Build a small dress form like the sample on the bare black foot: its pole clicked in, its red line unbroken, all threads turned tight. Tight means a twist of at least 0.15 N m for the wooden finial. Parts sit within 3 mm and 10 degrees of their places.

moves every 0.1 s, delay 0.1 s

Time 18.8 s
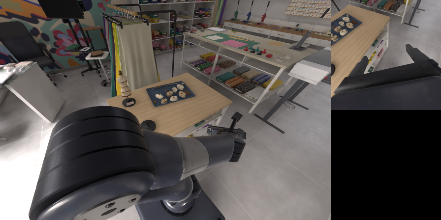C546 R573615333541558570591477466110e485534263 E464545

hold
B500499500
B499496501
B497492503
B496489504
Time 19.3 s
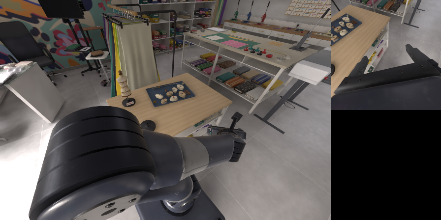C545 R573615333541558570591477466110e484534263 E464545

B495485505
B495481507
R501500501 B493477508
B492474509
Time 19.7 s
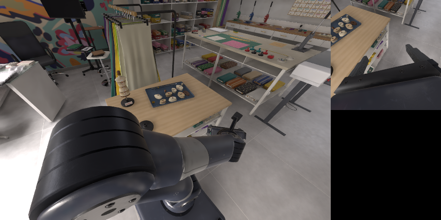C546 R573615333541558570591477466110e485534263 E464545

B491470510
B490466511
B489463512
B488460514
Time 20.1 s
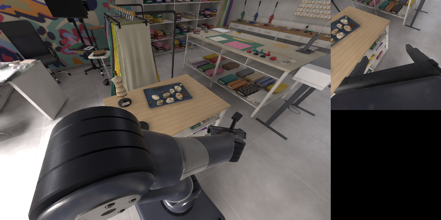C545 R573615333541558570591477466110e483534263 E464545

B487457515
B487454516
B486451517
B485447518
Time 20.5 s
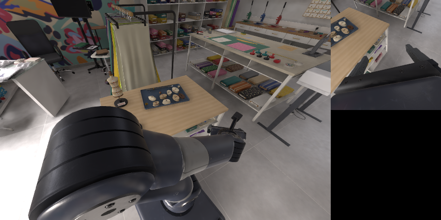C545 R573615333541558570591477466110e482534263 E464545

B484445518
B483443519
B483441520
B482439521
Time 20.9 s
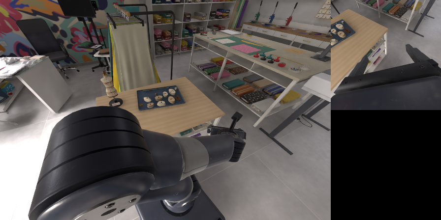C545 R573615333541558570591477466110e485534264 E464545

B482437521
B481434522
B481433523
B481432523
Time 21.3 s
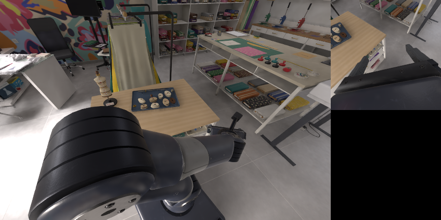C545 R573615333541558570591477466110e481534263 E464545

B480431523
B480430524
B480429525
B480429524
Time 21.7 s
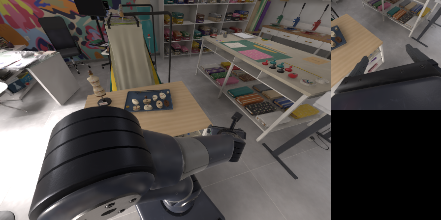C546 R573615333541559570591477466110e481534262 E464545

B479428524
B479427525
B480429524
B480429524
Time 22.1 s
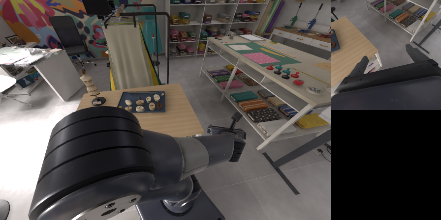C545 R573615333541558570591477466110e481534262 E464545

B480429524
B480430524
B480431524
B480431524
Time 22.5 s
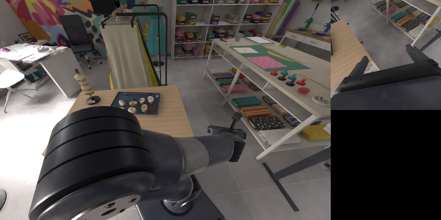C545 R573615333541558570591477466110e485534263 E464545

B481432523
B481434522
B482437521
B482439521
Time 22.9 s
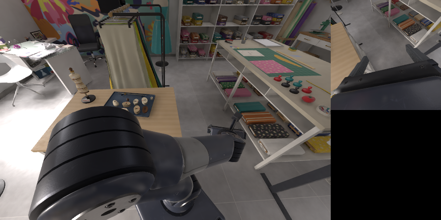C545 R573615333541558570591477466110e481534263 E464545

B482440521
B483442520
B484445518
B485447518
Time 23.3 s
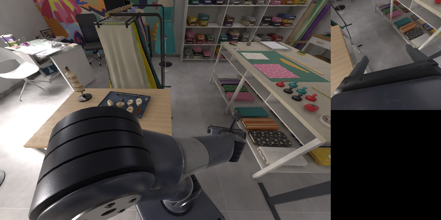C546 R573615333541558570591477466110e485534263 E464545

B486450517
B486453516
B487456515
B488459514
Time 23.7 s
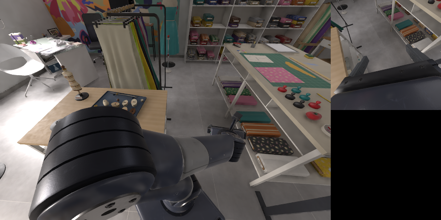C545 R573615333541558570591477466110e482534263 E464545

B489462513
B490466512
B491469510
B491473509
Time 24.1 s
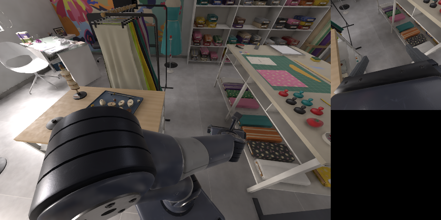C546 R573615333541558570591477466110e483534263 E464545

B492476508
B494480507
B495483506
B496487504
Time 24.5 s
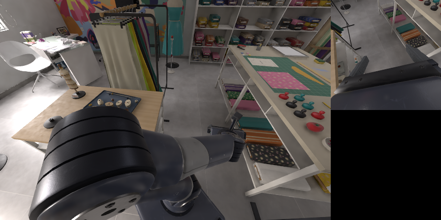C546 R573615333541559570591477466110e484534263 E464545

B497491503
hold
B500498501
B502494504
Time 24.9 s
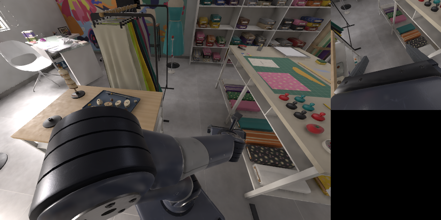C545 R573615333541558570591477466110e485534264 E464545

B503488509
B505481514
B507475519
B509468524
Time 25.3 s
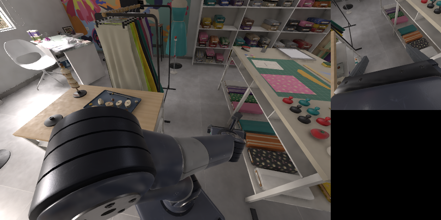C545 R573615333541558570591477466110e485534264 E464545

B511462529
B512457534
B514452537
B515447541
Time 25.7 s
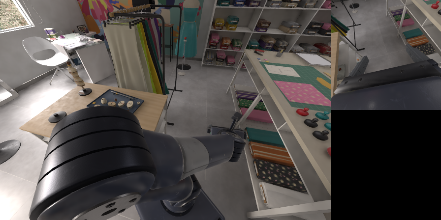C545 R573615333541558570591477466110e485534264 E464545

B517443544
B518439547
B519436548
B520434550
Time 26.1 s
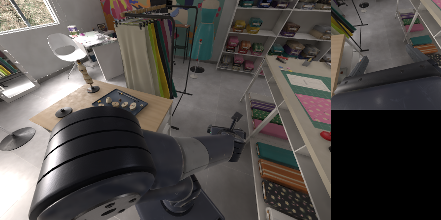C545 R573615333541558570591477466110e485534264 E464545

B520433551
B521432553
B521432553
B520433552
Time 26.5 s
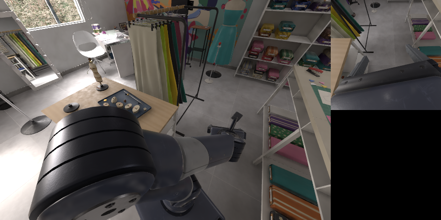C546 R573615333541559570591477466110e482534261 E464545

B519435550
B519436549
B518439547
B518442545
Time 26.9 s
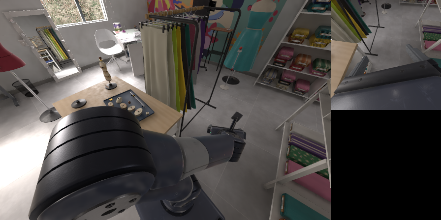C546 R573615333541558570591477466110e485534263 E464545

B516447540
B514451537
B512457533
B511462530
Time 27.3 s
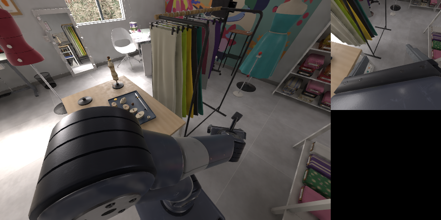C546 R573615333541559570591477466110e485534263 E464545

B509467525
B507474520
B505481515
B503487510
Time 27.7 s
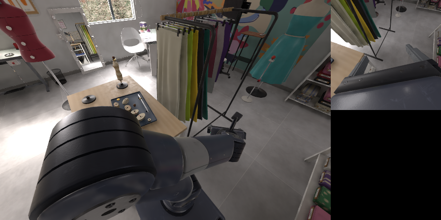C546 R573615333541559570591477466110e485534263 E464545

hold
hold
hold
hold
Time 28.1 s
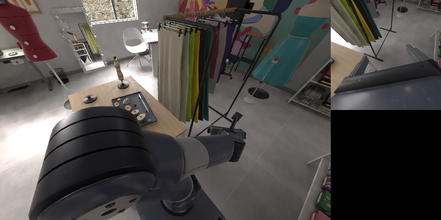C545 R573615333541558570591477466110e485534263 E464545

hold
R495491511501496497500
R490481521502491495500
R486474528503487493500
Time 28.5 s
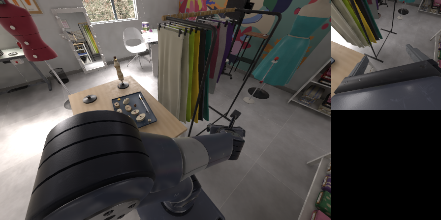C545 R570610339538555575593473473110e484534261 E464545

R485472532503485491500
R485473532501485490500
R486476529500485490500
R486478528499485489500
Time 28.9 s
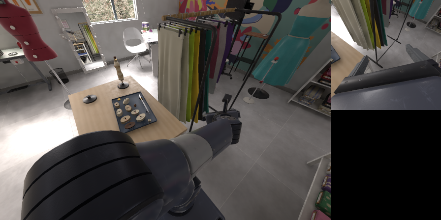C545 R563598353528549583591459494110e488535255 E464545

R486479528499485488460
R487481527499485488460
R487481527499485489460
R487481529499485489460
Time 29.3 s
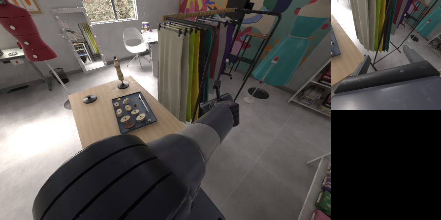C546 R558591363518547586583445512086e494533254 E464545

R486482530500486488460
R486482531500486488460
R486483531500486488468
R486484532500486488500
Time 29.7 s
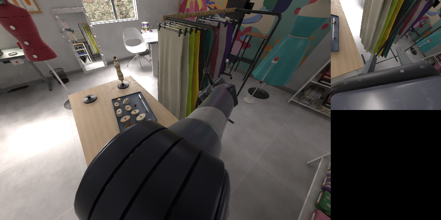C546 R551582378507545589564430531046e502530258 E464545

R485484534500486487500
R484484536500486487500
R484486536501487487500
R484488537501487487500
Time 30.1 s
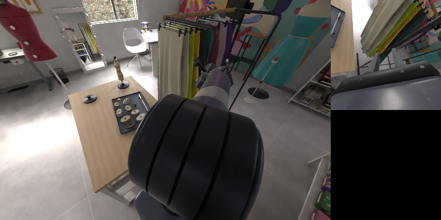C546 R544576392499545589544420541036e510528266 E464545

R483489538501487487500
R483491539501487487500
R483494540501487487500
R482496541501488486500
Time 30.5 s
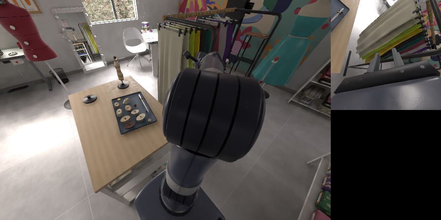C546 R536572412490546588514413547036e516528279 E464545

R481498542501488486500
R480501541502488487500
R481505540502489487500
R483506534501491488500
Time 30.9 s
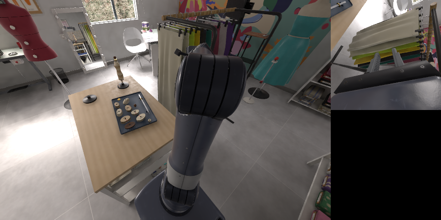C546 R528573428485547587491412546036e519530296 E464545

R486506526501492491500
R492503513
R498500504501499499500
hold
